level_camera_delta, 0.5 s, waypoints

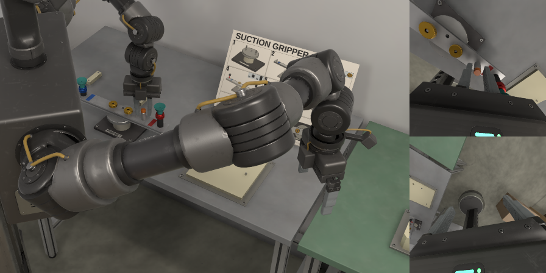R 256 893 847, 0 100 0, 26 0 -96, 110. L -151 1201 1451, 0 100 0, 100 0 -6, 26. Base. Camera 1311, 2 67 74, 100 -3 0

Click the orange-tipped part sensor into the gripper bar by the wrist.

R500500500500500500500 L503418498500500500540 B500500500
